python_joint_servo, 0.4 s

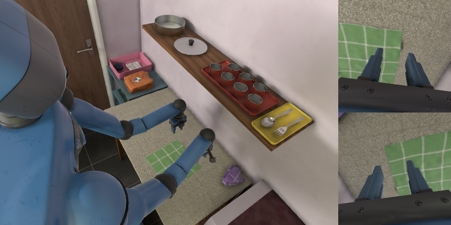R joints -18 35 62 -1 -95 -72, 625 -44 164, 5 0 -100, -100 0 -5, 46. L joints -3 29 73 0 -99 -86, 620 185 165, 5 0 -100, 100 0 5, 45. Torso joints 791. Base. Camera 122 -367 1147, 40 53 -75, 84 -54 7
right.servo_j([-0.311, 0.617, 1.090, -0.017, -1.656, -1.261])
right.gripper.move(0.046)
left.servo_j([-0.058, 0.512, 1.273, -0.005, -1.729, -1.510])
left.gripper.move(0.045)
torso.move(0.791)
base.move(0.000, 0.000, 0.000)

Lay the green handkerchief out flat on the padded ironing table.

right.servo_j([-0.312, 0.615, 1.095, -0.016, -1.658, -1.270])
left.servo_j([-0.059, 0.511, 1.274, -0.005, -1.730, -1.508])
torso.move(0.757)
